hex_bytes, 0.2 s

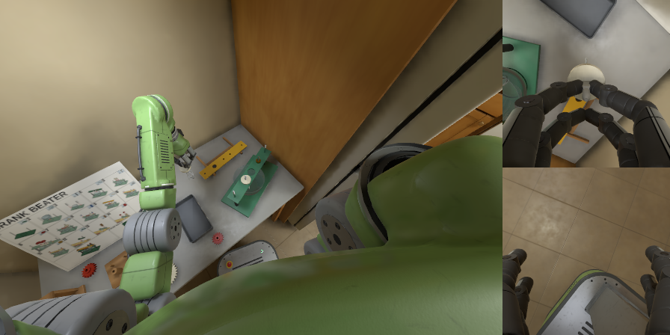R 305 1097 -169, 36 88 -29, -49 -9 -87, 126, tips 18 -74 147, 18 74 147, -18 74 147, -18 -74 147. L -266 564 354, -1 100 0, -95 -1 32, 2, tips 19 9 146, 18 -10 146, -18 -6 146, -18 4 146. Base. Head -20 60. Camera 1661, -1 87 50, 100 1 0

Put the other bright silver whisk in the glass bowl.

7FB80B7FB800800800000800800800800800800800800800800800800814815801800800800FFF8008008008008008008008008008008008008919E16E3800800
